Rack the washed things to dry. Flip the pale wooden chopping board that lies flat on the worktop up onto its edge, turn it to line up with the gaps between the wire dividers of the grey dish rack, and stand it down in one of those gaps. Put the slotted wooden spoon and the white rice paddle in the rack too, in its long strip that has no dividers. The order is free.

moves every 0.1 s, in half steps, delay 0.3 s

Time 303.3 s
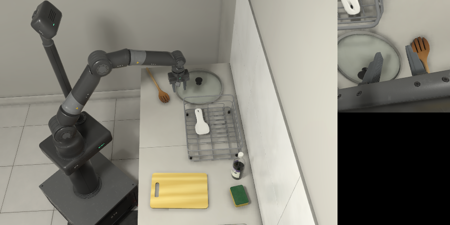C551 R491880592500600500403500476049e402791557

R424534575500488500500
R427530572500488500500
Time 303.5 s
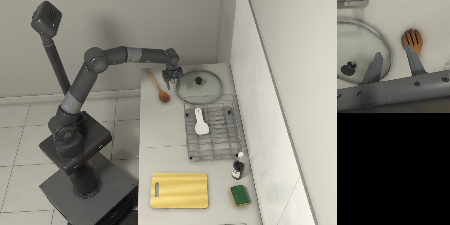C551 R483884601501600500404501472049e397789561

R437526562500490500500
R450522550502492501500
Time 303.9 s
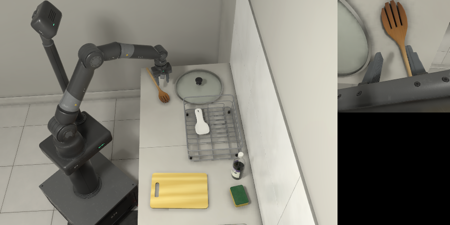C551 R467890617500600500407500463049e391788566

R489504507
R497502500
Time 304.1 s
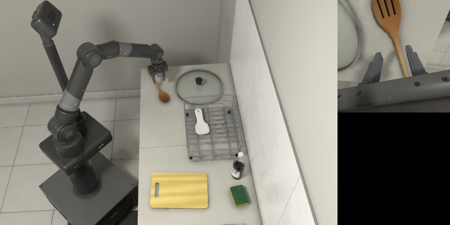C551 R462893622500600500408500460049e388788569

hold
hold
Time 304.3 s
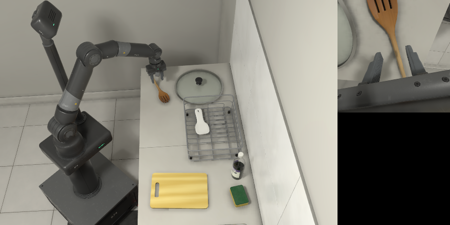C551 R460893624500600500408500460049e388788570

R500510497
R500524497
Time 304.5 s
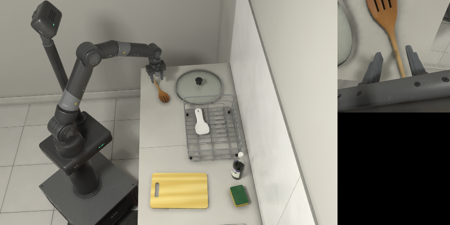C551 R460894624500600500408500460049e388788570

R501546498
R501560498
R500564497
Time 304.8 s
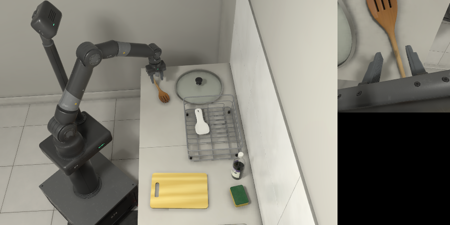C551 R460895624500600500408500460049e388789571

R500554497
R501536498
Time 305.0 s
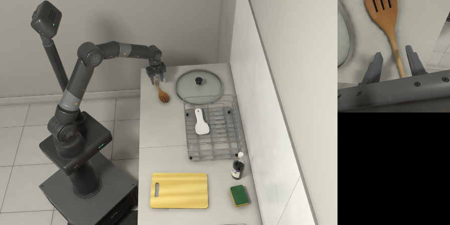C551 R460899624500600500408500460049e389790571

R500518500
R498506499
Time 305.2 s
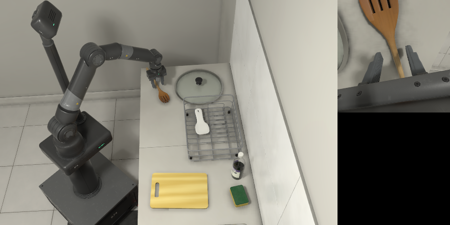C551 R460906624500600500408500460049e391792573

hold
R500500497
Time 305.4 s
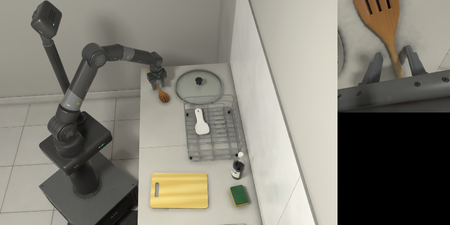C551 R461910624500600500408500460049e393794574

hold
R500500497500500500460
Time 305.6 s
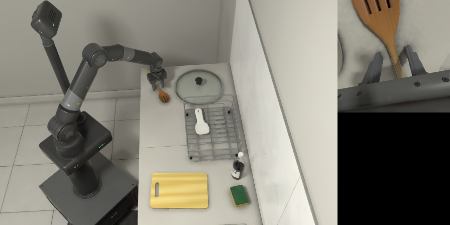C551 R460911624500600500408500460049e393794575

R500500497500500500460
R500500497500500500460
hold
R500500497502500501460
hold
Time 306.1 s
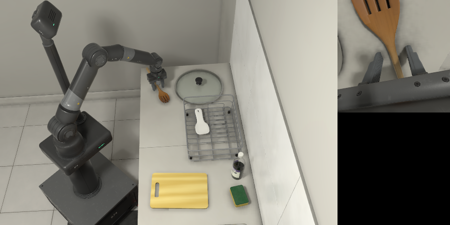C551 R460911624500600500408500460049e393794575

hold
hold
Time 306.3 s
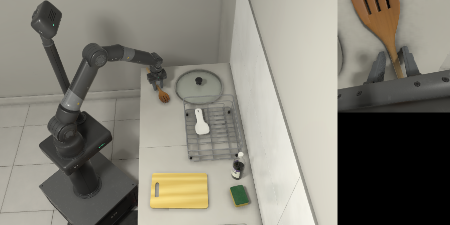C551 R460911624500600500408500460027e393794574

R500498497
R501486496
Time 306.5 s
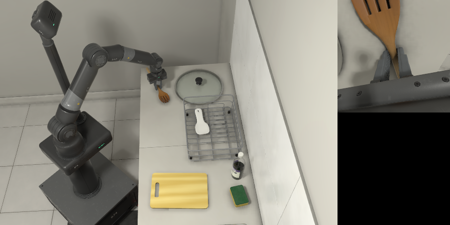C551 R460911624500600500408500460016e393794574

R503470490
R510450475499502502500
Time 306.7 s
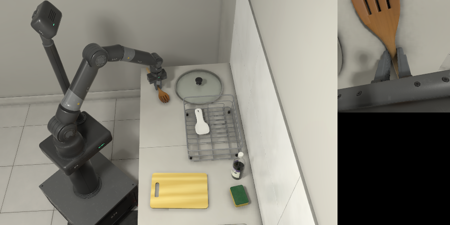C551 R460911624500600500408500460016e393794574

R519436454499504504500
R528432430499506507500
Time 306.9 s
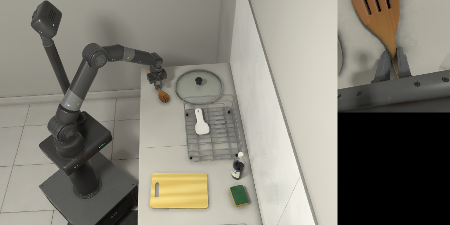C551 R460910624500600500408500460016e393794574

R533434414499506507500
R537438406499506507500
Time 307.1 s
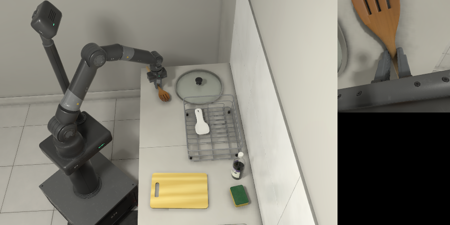C551 R461905622499600500408499460016e392792572

R538440405498508509500
R539440406498508509500
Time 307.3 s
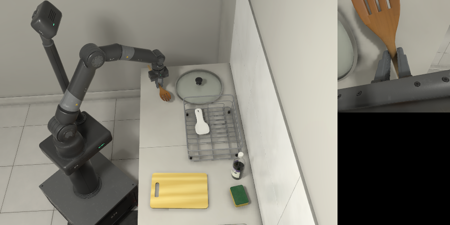C551 R465896613496600500407497463016e392787564

R538440408498506509500
R537442406498506509500
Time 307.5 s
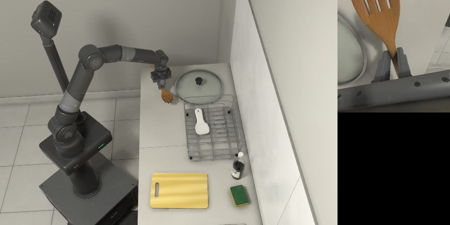C551 R469889603494600500407494465016e392786559

R538446405498508509500
R543458404498508509500
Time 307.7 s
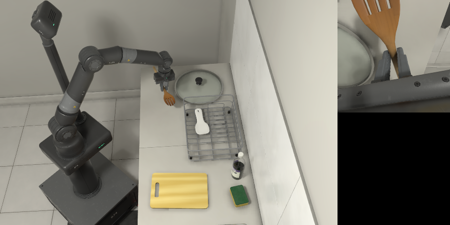C551 R473883593491600499406491468016e393785555

R549472404498506509500
R553488402498506509500
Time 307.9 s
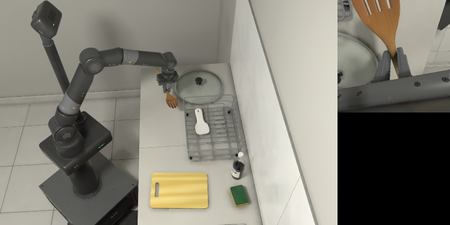C551 R477877584487599499405488470016e395784552

R556500399499508507500
R558506398499508507500
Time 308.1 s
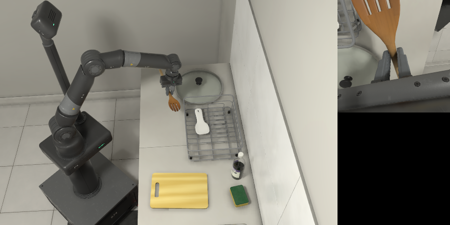C551 R481873576485599499405485472016e397785550

R558506398498508506500
R560506399497506507500
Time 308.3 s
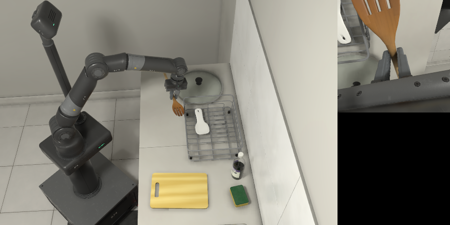C551 R487872566482598498405482474016e401787547

R559504401498506509500
R556506404499506507500
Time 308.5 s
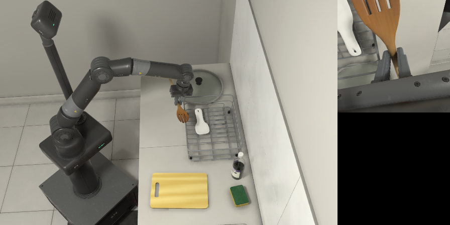C551 R495872553478598499405479478016e410793542

R550504412499506507500
R537504435499504504500
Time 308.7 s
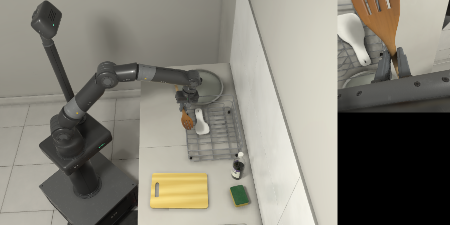C551 R501873542475597498405476480016e418800538

R524504458497504503500
R510500478499502502500
